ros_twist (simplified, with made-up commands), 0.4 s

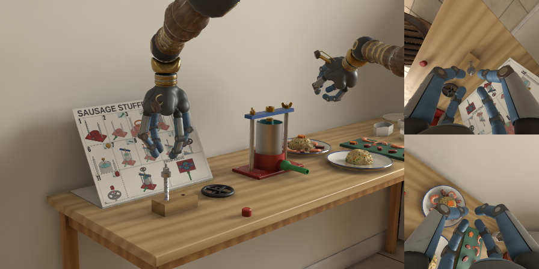R 583 -498 249, 70 -37 -61, -41 -91 8, 28, tips 0 -24 179, 24 0 179, 0 24 179, -23 0 179. L 621 319 180, 3 -2 -100, 26 96 -1, 46, tips 0 33 179, 32 0 179, 0 -33 179, -33 0 179. Base. Camera -421 1427 591, 62 -75 -24, -77 -64 0

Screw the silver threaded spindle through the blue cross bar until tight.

right_twist: {linear: {x: 0.000, y: 0.000, z: 0.000}, angular: {x: 0.00, y: 0.00, z: 0.00}}
right_gripper: {position: 0.028}
right_thumb: {thumb_x: 0.000, thumb_y: 0.000, thumb_z: 0.000}
right_index: {index_x: 0.000, index_y: 0.000, index_z: 0.000}
right_middle: {middle_x: 0.000, middle_y: 0.000, middle_z: 0.000}
right_ring: {ring_x: 0.000, ring_y: 0.000, ring_z: 0.000}
left_twist: {linear: {x: -0.001, y: 0.012, z: -0.005}, angular: {x: 0.01, y: 0.06, z: 0.03}}
left_gripper: {position: 0.046}
left_thumb: {thumb_x: 0.000, thumb_y: 0.000, thumb_z: 0.000}
left_index: {index_x: 0.000, index_y: 0.000, index_z: 0.000}
left_middle: {middle_x: 0.000, middle_y: 0.000, middle_z: 0.000}
left_ring: {ring_x: 0.000, ring_y: 0.000, ring_z: 0.000}
cmd_vel: {linear: {x: 0.000, y: 0.000}, angular: {z: 0.000}}
